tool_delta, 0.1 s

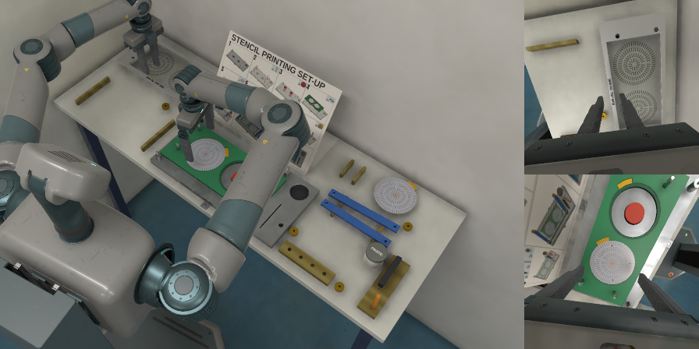R -190 1252 979, 1 100 0, -41 0 -91, 128. L -374 1229 1283, -1 100 0, 62 0 78, 38. Base. Camera 1339, 0 83 56, 100 0 0

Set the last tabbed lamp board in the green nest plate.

R499500497500500500500 L500500500 B500500500
